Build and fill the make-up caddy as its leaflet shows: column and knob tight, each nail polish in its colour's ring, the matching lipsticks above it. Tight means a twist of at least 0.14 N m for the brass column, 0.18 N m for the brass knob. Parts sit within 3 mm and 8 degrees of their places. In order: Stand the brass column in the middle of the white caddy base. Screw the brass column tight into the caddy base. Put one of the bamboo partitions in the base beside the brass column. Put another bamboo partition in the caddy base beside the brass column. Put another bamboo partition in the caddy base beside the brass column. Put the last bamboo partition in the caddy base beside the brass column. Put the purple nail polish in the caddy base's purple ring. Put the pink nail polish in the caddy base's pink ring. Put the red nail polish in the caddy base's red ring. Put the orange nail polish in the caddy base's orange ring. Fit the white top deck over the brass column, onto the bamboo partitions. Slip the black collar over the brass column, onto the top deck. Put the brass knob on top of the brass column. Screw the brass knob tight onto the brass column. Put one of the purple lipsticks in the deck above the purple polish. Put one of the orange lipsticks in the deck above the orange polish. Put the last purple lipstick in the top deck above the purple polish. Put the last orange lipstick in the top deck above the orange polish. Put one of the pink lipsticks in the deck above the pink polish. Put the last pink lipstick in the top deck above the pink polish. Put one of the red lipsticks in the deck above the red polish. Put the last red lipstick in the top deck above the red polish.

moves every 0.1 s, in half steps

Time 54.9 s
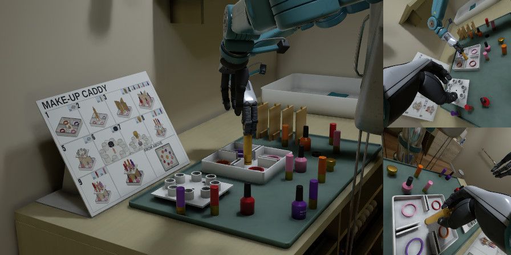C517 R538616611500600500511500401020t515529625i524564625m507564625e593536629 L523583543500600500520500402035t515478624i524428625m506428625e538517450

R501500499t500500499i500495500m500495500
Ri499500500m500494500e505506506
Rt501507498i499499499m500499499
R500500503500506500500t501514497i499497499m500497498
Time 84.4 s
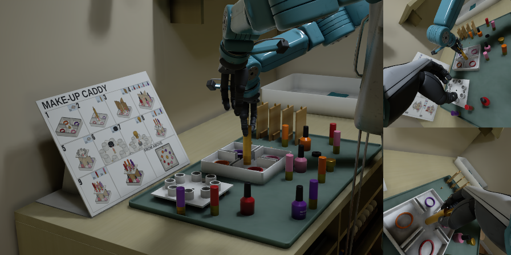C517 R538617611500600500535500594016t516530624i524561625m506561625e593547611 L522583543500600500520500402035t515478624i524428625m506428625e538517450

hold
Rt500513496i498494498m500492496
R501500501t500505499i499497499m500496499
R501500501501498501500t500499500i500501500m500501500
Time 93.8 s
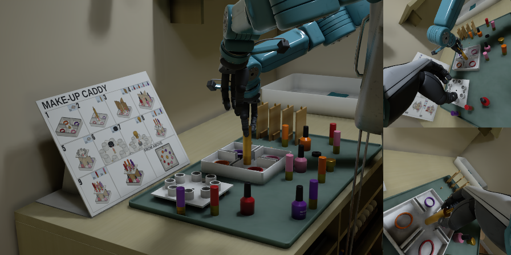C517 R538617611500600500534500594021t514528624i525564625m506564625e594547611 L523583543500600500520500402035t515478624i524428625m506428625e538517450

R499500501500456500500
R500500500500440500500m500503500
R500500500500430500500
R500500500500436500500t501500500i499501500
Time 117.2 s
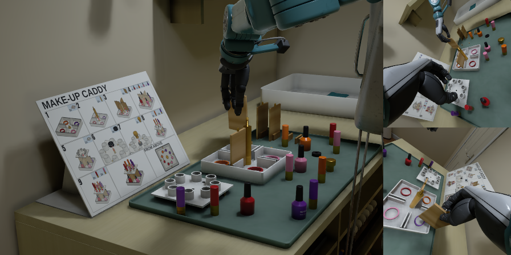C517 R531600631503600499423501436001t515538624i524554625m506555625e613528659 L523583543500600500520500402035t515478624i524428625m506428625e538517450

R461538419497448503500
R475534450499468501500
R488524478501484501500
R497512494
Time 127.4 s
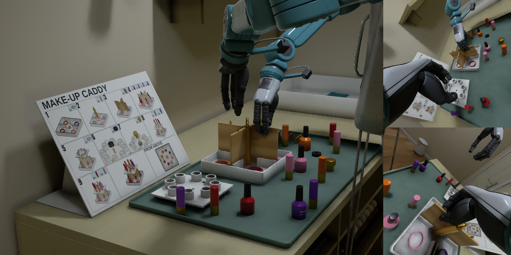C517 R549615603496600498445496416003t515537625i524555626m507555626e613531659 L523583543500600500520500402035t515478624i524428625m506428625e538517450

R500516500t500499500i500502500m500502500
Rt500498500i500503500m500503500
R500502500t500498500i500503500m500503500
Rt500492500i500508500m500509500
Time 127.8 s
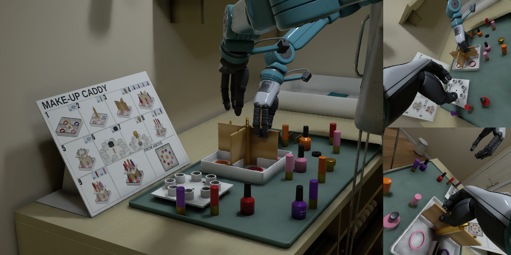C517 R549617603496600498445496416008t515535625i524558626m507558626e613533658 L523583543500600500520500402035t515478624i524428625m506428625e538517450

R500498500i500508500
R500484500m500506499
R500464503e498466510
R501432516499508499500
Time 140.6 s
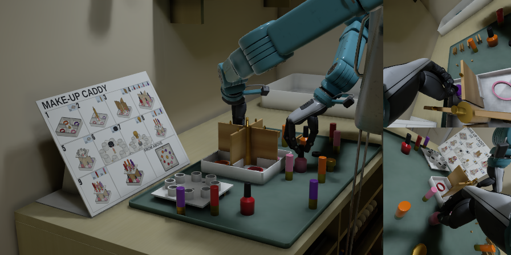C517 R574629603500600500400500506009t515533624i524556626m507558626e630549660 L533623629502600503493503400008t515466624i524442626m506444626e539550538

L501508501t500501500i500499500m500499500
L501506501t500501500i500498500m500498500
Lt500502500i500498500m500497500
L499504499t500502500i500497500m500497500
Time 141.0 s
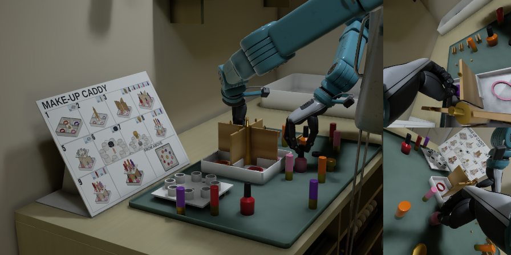C517 R574629603500600500400500506009t515532624i524556626m506557626e630549660 L534624629502600503493503400011t515468624i525440626m506442626e540551538

L499500499t500506500i500494500m500493500
L500486500t500508500i499491500m500490500
R500498500 L499468499t501506500
R500486500e496490504 L500434494500498500500
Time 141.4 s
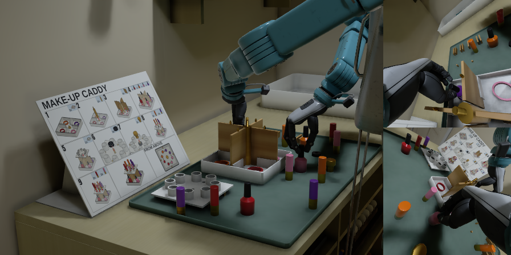C517 R574629603500600500400500506009t515532624i524556626m506557626e630549660 L534622629502600503493503400025t514474624i524433626m506434626e538549537

R499470501500504500500e494484508 L499406484500496500500
R490444507500524500500e490484504 L498402450499490501500
R481428512500546500500e482492495 L496416416497482500500i500500499
R473442515500566500500e471510478 L494442391499476499500
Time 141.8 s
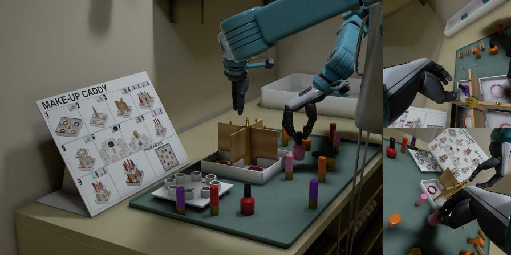C517 R572618604500600500403500524009t515532624i524556626m506557626e628546661 L533602619501600503501503400029t515476624i524431626m506431626e526540523

R468468519500580500500t500506499i500497499e465530459 L493468378499474499500
R465486521500586500500t500507498i500496498m500497498e461538446 L493486372497472497500
R467496523501586499500m500496498e460538442 L493498372496472498500
R467500523501586499500t500507498i499496499e460536436 L492510371497472500500
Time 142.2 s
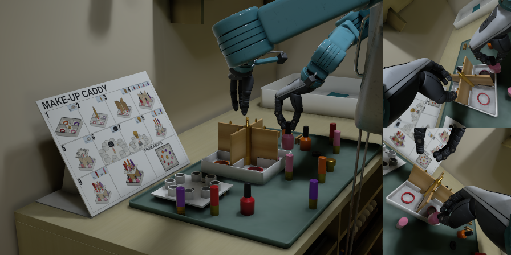C517 R564613609500600499434501575008t515533624i524555625m506557625e621553651 L532597592501600502522502402030t515476624i524431625m506431626e523539496

R465502521500586500500e461532435 L492522371497472500500
R467506520501586501500e462526432 L493536375497472500500
R470510520501580499500 L495548380497474500500
R478514515501558499500 L493554384497474500500
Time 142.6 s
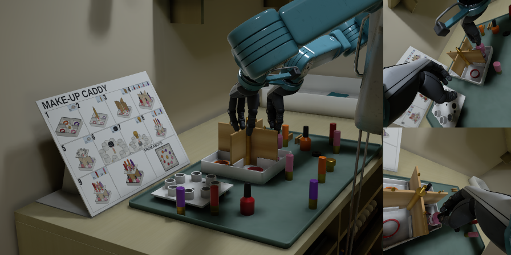C517 R557614613500600499491501600008t514533624i524555626m506557625e613559637 L531604565500600501541501409030t515476624i524431625m506431626e529539472

R488518508501532501500 L493558387497474500500
R496512504501514501500 L495562395497476500500
Rt501506499m500497499 L496560408499480501500
R499500501t501505499i499497499 L497548440499488501500
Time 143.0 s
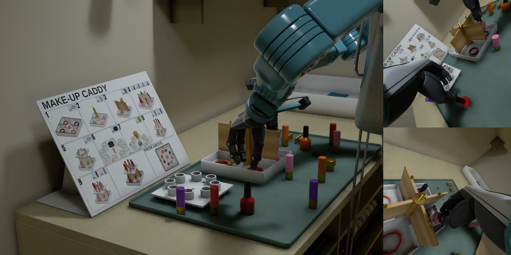C517 R556617614500600500507500600008t514533624i524555626m506557625e611560632 L530617542500600500557501418030t515476624i524431625m506431626e538537456

L498532472499494499500
L499516490
L500506497
hold
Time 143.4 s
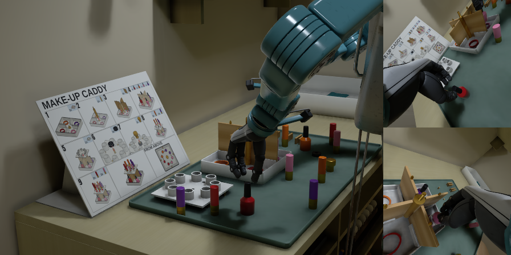C517 R556617614500600500507500600009t515532625i524555626m506557625e611560632 L530621538500600500559500419030t515476624i524431625m506431626e540537455

hold
hold
R500518500 L500518503t500497500i500501500m500504499
R499534501 L501534501t500495500i500504500m500506499
R499530499 L500534500t500495500
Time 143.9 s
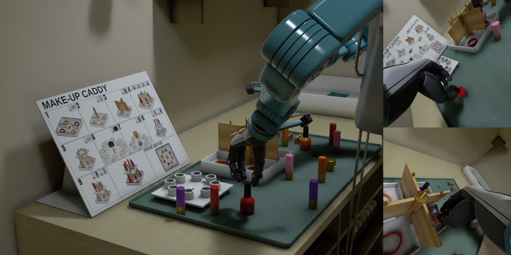C517 R555621615500600500507500600009t515532625i524555626m506557625e612561631 L530625539500600500559500419025t515473624i524432625m506434625e540539456

R499516499t501506498 L500524500t500495500i500504500m500505500
R500510500t501507498 L500512500t500496500i500504500m500504500
R500508500 L500504500t500496500i500504500m500504500
Lt500496500i500504500m500505500
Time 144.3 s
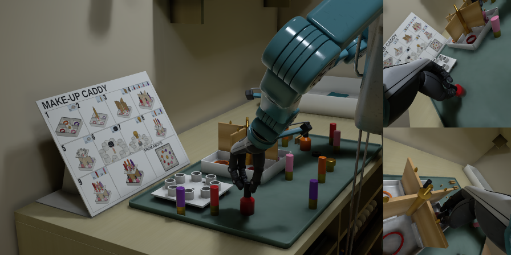C517 R555624614500600500507500600008t515533624i524555626m506557626e612562630 L530628539500600500559500419015t516468624i524437625m506440625e540541457

Lt500496500i500504500m500504500
Lt499500500i500504500m500505500
Li500504500m500499500
Li500504500
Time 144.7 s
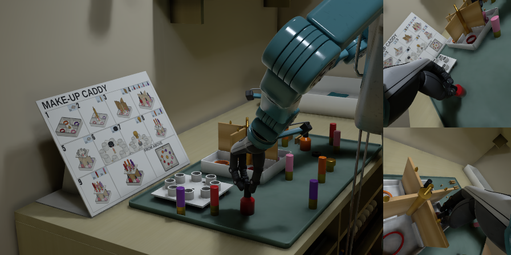C517 R555624614500600500506500600008t515533624i524555626m506557626e612562630 L530628539500600500559500419010t515468625i524441625m506443626e540541457

Li500504500
Lt500496499i500500499m500502499
Lt501493498i499501499m500504499
R500502500t501505499m500498499 Li499500499
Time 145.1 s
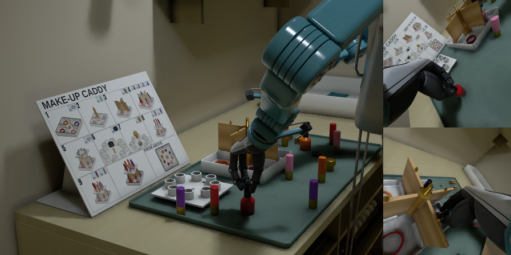C517 R555624614500600500507500600008t515533624i524555626m506557626e612562630 L530628539500600500559500419010t515467624i524442625m506442625e540541457

R500506500t500502500i500499500m500499500 Lt501495499
R501508499t500499500i500501500m500501500
R500506500t500499500i500501500 Li500503499
R500504500t500498500i500502500m500502500
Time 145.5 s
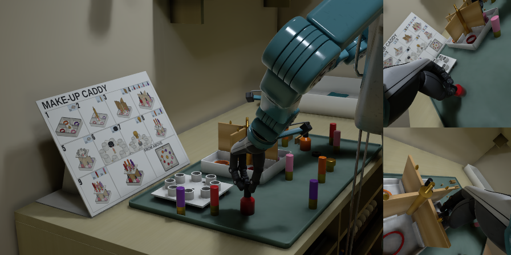C517 R555625614500600500507500600011t515531625i524556626m506558626e612563630 L530628539500600500559500419009t515467624i523442625m506443625e540541457

Rt500498500i500503500m500503500
R500498500t500495500i500507500m500508500 Li500502500
R500486500t500492500i500512500m500510500
R503468503500498500500t501495500i500510500 L500498500
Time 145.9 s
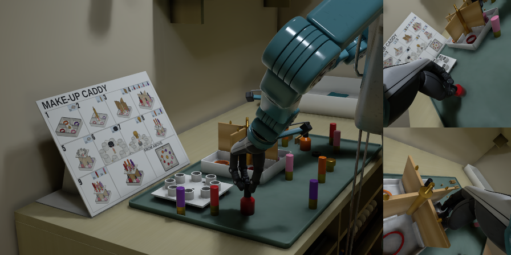C517 R555624614500600500506500600022t514527625i524563626m506565626e612562630 L530628539500600500559500419009t516467625i524442625m506443625e540541457

R514442515500480500500t501498500m500504500e511478550 L500484500
R527428529500460500500e528466583 L501468507501494501500
R544450547500438500500e557462605 L510454546501466501500e489522529
R556484560499420499500e586456616 L519452588500436500500e486570579
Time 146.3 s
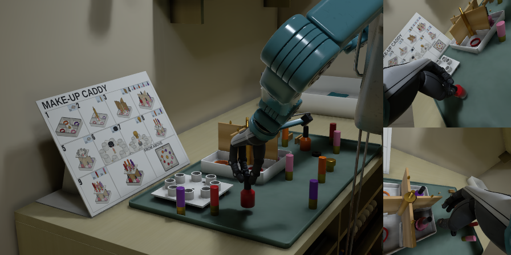C517 R561612620499600500479500598030t515525625i524569626m506569626e618556646 L530622542500600500567500426009t516467625i524442625m506443625e539542458

R561506566500412497500e608448613 L524462614500418500500t500495499i499502499e494608629
R563514565500412500500e619440599 L528474621500410500500t500493498i499503499m500504498
R564518563500412500500e627434581 L529480623500408500500
R561518560500416500500e622432561 L528482619499410501500
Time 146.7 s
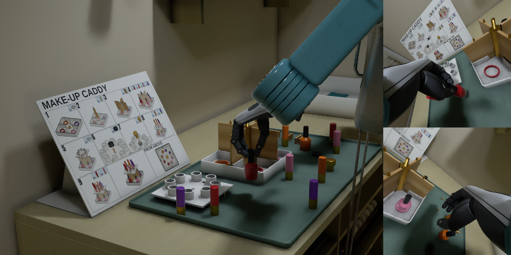C517 R574614634500600500423500564030t515525625i524569626m506569626e643544668 L535616567500600501598500480008t515466624i524443625m506443625e541565491

R545516546499436501500 L523488590499432501500
R529512531497458500500 L518494560500456500500
R519510521500470500500 L510498540500468500500
R518510519500472500500 L513498543501474499500e499480572
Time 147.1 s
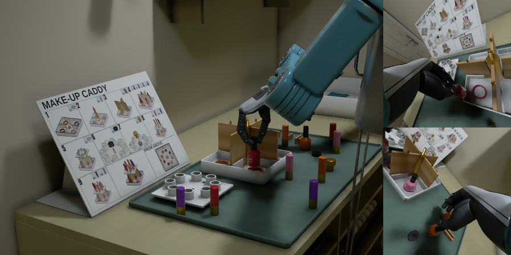C517 R581617641500600500406500534030t515525625i524569626m506569626e658536673 L539615581500600500599500517008t515466624i524443625m507443625e550571515

R520510522500472500500 L513498543500472500500e453436582
R520512525500474500500 L507498537499470501500e456432579
R516518520500476500500 L502506528499472501500e494466558
R514520515500480500500 L506514524500480500500e518494540
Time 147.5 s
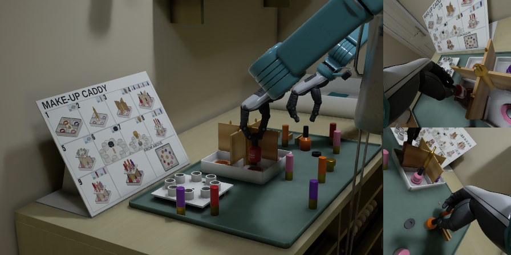C517 R585620646499600500401499512030t515525625i524569626m506569626e663532675 L540615590499600500592501540008t515466624i524443625m507443625e544561531

R510514507500488500500 L505510514501490499500
L503504506501496499500
Lt500495499m500503499
R500500500
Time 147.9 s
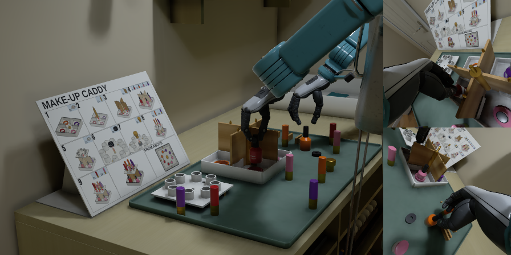C517 R586622647499600500400499506030t515525625i524569626m506569626e663531675 L541617592500600501590500544008t515466624i524443625m507443625e546561534

hold
hold
R500518500t500507500i500493500m500494500 L499518499499500501500
R499534499499500499500 L497534497500500503500
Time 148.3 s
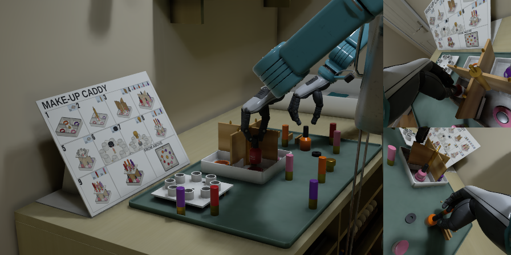C517 R587623647499600500400499506028t515526625i524568626m506568626e663532674 L541618592500600500590500544009t515467625i524443625m507443625e547562534

R499536499t500507500i500493500m500494500 L497528497
R500524500t500506500i500493500m500494500 L497514500
R500512500t500505500i500493500m500494500 L500510500
Rt500505499i500493499m500494499 L501508501
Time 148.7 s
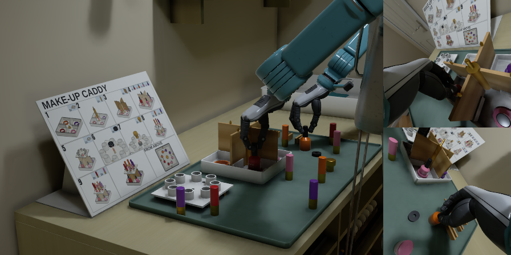C517 R586629647500600500400500506011t515534625i524559626m506560626e661536673 L541622592499600501590501544009t515467625i524443625m507443625e548563533

Rt500501499i500492499 L500506500
Rt500504499i499497499m500498499 Li500502499
Rt500509497i499497498m500497498 Lt500493498m499503499
Rt501508498i499499499m500498499 Lm499504499
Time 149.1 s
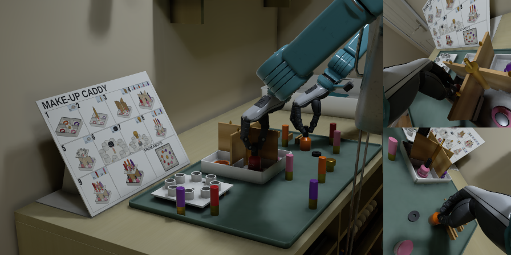C517 R586629647500600500400500506009t515533625i524556626m506558625e661536673 L541623592499600501590501544008t515467625i524443625m506443625e548563534

hold
R500500500
hold
hold
L500500497
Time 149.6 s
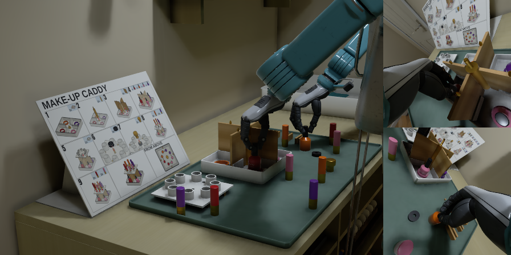C517 R586629647500600500400500506009t515534624i524557626m506559626e662536673 L541623592499600501590501544008t515467625i524443625m506444625e548563533

L500494497
L499490499
L500488500t500495499i499501500m500503499
hold
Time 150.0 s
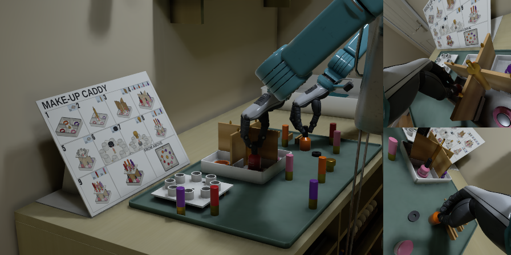C517 R586629647500600500400500506009t515534624i524557626m506559626e662536673 L541621592499600501590501544008t515467625i524443625m506443626e548563533

hold
Li500502499m500503498
hold
hold
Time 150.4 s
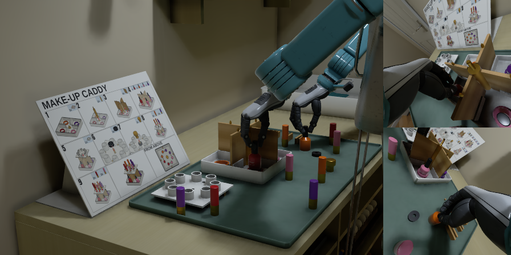C517 R586629647500600500400500506009t515534624i524557626m506559626e662536673 L541621592499600501590501544009t515467625i524443625m506443626e548563533

L500504503496500498500
L500506506494500497500
L500508506496500498500
L500508503
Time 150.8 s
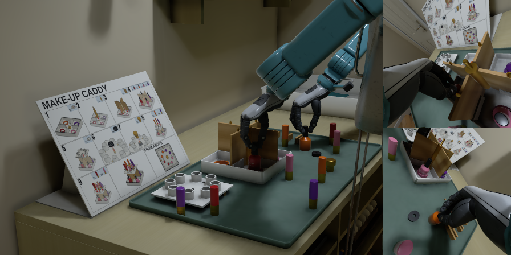C517 R586629647500600500400500506009t515534624i524557626m506559626e662536673 L541622593500600498590501544009t515467625i524443625m506443625e549562535

L500510500
L500508500
L499508499
Lt500493498
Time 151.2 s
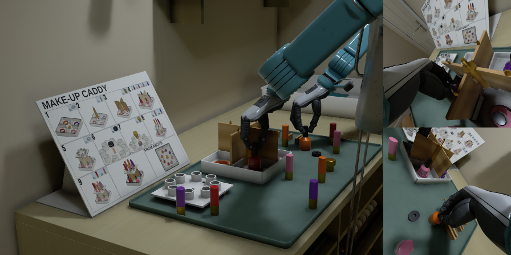C517 R587629647500600500400500506009t515534624i524557626m506559626e662536673 L541623593500600498590501544008t515467625i524443625m506444625e549563535

hold
Lt500492498i499502500m500503499
hold
hold
L499500499
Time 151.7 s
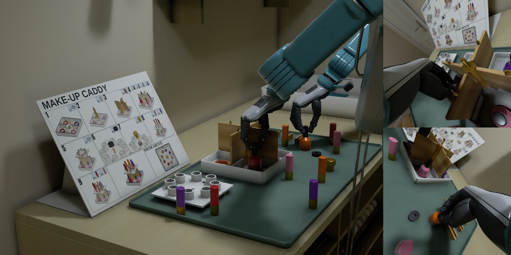C517 R587629647500600500400500506009t515534624i524557626m506559626e662536673 L541623593500600498590501544008t515467625i523444625m506444625e549563535

L499496499
L499492499
L500490500t500495499i500501500m500503499
L500492500
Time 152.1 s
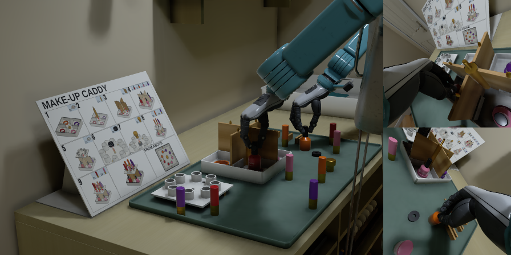C517 R586629647500600500400500506009t515534624i524557626m506559626e661536673 L541621593500600498590501544008t515466625i524443625m506443625e549562535

Li500502499
hold
hold
hold
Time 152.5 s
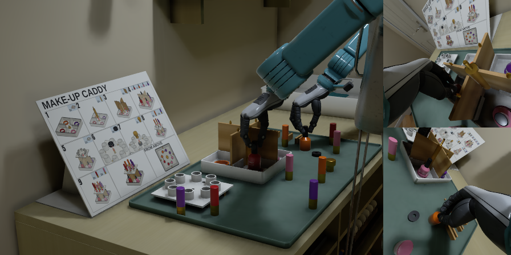C517 R586629647500600500400500506009t515534624i524557626m506559626e662536673 L541621593500600498590501544008t515467625i524443625m506443625e549562535

L500484500
L500470500e484486501
L500462500e473470506
L500466500e468460510
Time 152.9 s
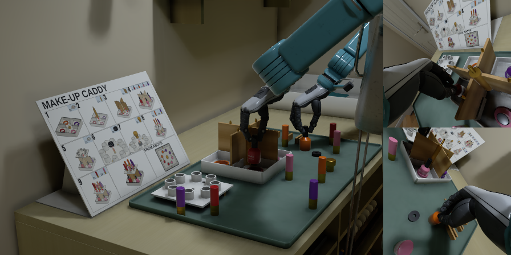C517 R586629647500600500400500506009t515534624i524557626m506559626e662536673 L541616593500600498590501544008t515467625i524443625m506443625e545559535

L500478500e478470509
hold
hold
hold
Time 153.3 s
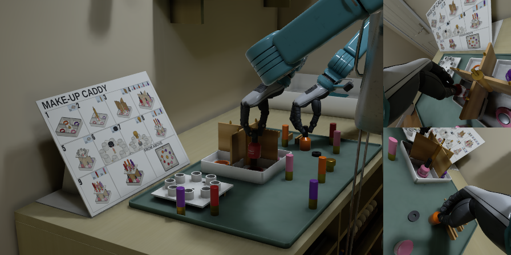C517 R586629647500600500400500506009t515534624i524557626m506559626e661536673 L541613592500600498590501544008t515467625i524443625m506443625e543555537

hold
L500516500500500497500
L500532500500500494500
L500538500500500494500
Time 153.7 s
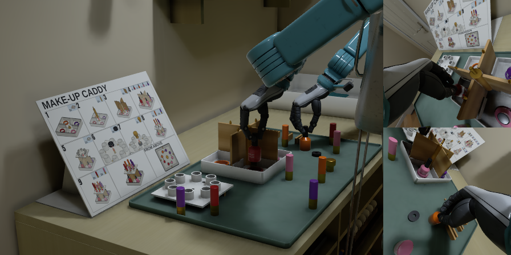C517 R586629647500600500400500506009t515534624i524557626m506559626e661536673 L541617593502600497590499544008t515467625i524443625m506443625e544556536

L500536500500500494500
L500526500502500496500
L500514500
L500510500
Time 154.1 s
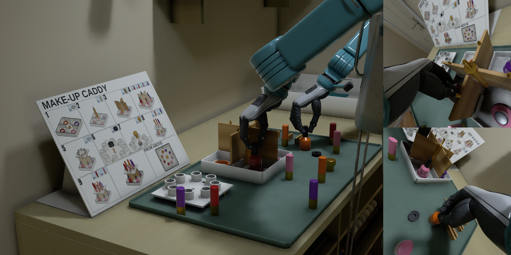C517 R586629647500600500400500506009t515534624i524557626m506559626e661536673 L541622593505600498590496544008t515467625i524443625m506443625e545558536

L500508500
L500504500
hold
hold
L500504500t500497499i500501500m500502499
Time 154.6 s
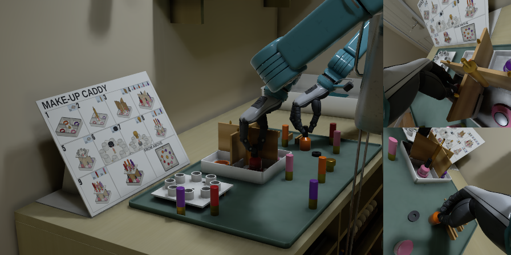C517 R586629647500600500400500506009t515534624i524557626m506559626e661536673 L541623592505600498590497544008t515467625i524443625m506443625e545559536

R500498500 L500508500t500501500i500501500m500501500
R500486500 L500508500i500499500m500499500
R496468498 L500504500t500502500i500498500m500498500
R476438486500498500500 L500502500t500502500i500497500m500497500
